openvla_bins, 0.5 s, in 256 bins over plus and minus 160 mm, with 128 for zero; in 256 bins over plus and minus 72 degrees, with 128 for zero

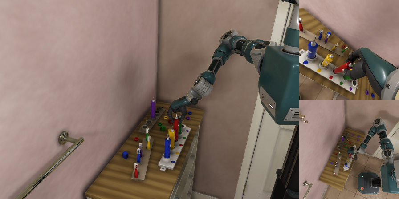R 136 105 1279, -2 88 47, -95 -17 27, 19, tips 16 30 124, 24 64 125, 6 65 125, -10 43 56, -22 42 51. Base. Camera 1703, 1 -89 -46

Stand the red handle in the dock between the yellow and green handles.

128 144 136 128 128 128 12 128 128 128 128 128 128 128 128 128 128 128 128 128 128 128 128 128 128
